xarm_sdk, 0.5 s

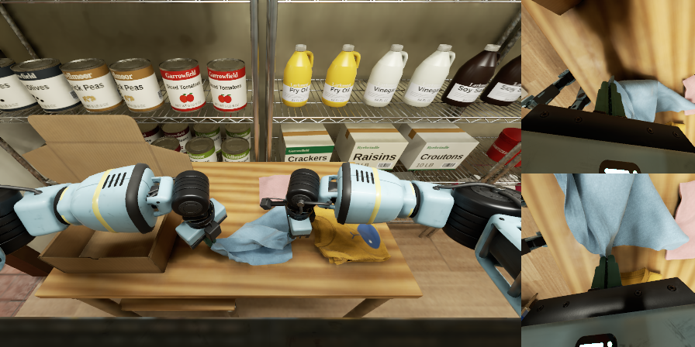R 418 -96 890, 4 0 -100, 100 8 4, 2. L 373 138 926, 4 0 -100, 79 -62 3, 2. Base. Head 0 44. Camera 105 0 1439, 72 0 -69, 0 -100 0
right.set_servo_cartesian([418.1, -96.4, 889.9, 177.5, 0.2, 94.8])
right.set_gripper_position(16)
left.set_servo_cartesian([372.7, 138.0, 925.5, 178.3, -1.6, 51.9])
left.set_gripper_position(17)
base.move(0.0, 0.0, 0.0)
head.move(0.1, 44.0)

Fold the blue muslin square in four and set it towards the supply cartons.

right.set_servo_cartesian([414.2, -100.7, 934.3, 175.0, -0.2, 94.3])
right.set_gripper_position(0)
left.set_servo_cartesian([376.2, 140.3, 956.3, 178.0, -5.1, 31.3])
left.set_gripper_position(28)
